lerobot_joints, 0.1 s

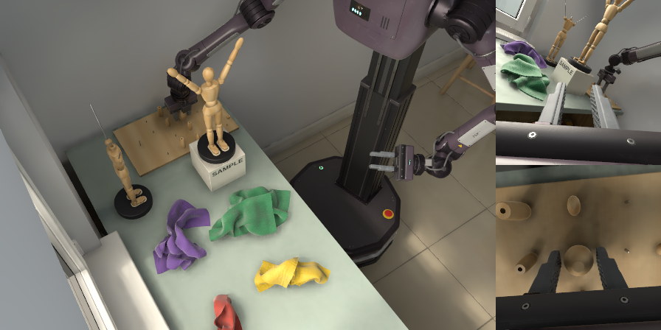R joints 15 31 3 37 -32 -51 -61, 400 -543 778, -5 -16 -99, -97 26 0, 43. L joints -21 38 -65 65 56 66 -108, 193 150 911, 64 -76 12, -72 -54 43, 30. Torso joints 934. Base. Camera 1136 502 2207, -42 -40 -82, -68 74 -2
{"right_j1.pos": 14.6, "right_j2.pos": 31.3, "right_j3.pos": 3.2, "right_j4.pos": 36.7, "right_j5.pos": -32.2, "right_j6.pos": -51.5, "right_j7.pos": -61.1, "right_grip.pos": 39, "left_j1.pos": -21.3, "left_j2.pos": 38.3, "left_j3.pos": -64.8, "left_j4.pos": 65.4, "left_j5.pos": 56.3, "left_j6.pos": 66.3, "left_j7.pos": -108.2, "left_grip.pos": 27, "t1.pos": 933.6, "forward.pos": 0.0, "left.pos": 0.0, "turn_left.pos": 0.0}

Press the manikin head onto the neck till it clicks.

{"right_j1.pos": 14.9, "right_j2.pos": 31.2, "right_j3.pos": 2.8, "right_j4.pos": 36.0, "right_j5.pos": -31.6, "right_j6.pos": -50.9, "right_j7.pos": -61.5, "right_grip.pos": 39, "left_j1.pos": -21.4, "left_j2.pos": 38.3, "left_j3.pos": -64.7, "left_j4.pos": 65.4, "left_j5.pos": 56.3, "left_j6.pos": 66.4, "left_j7.pos": -108.2, "left_grip.pos": 27, "t1.pos": 933.7, "forward.pos": 0.0, "left.pos": 0.0, "turn_left.pos": 0.0}
